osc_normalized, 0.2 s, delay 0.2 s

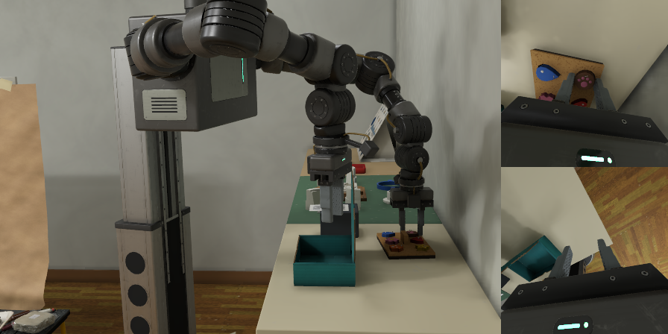R 479 -290 221, 0 1 -100, -7 -100 -1, 48. L 539 287 28, 0 0 -100, 94 35 0, 37. Base. Camera 818 -1455 534, -40 90 -18, 92 39 -4

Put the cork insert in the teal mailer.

[0.000, 0.000, 0.000, 0.000, 0.000, 0.000, 0.12, 0.001, 0.000, 0.049, 0.000, 0.000, 0.000, 0.13, 0.000, 0.000, 0.000]
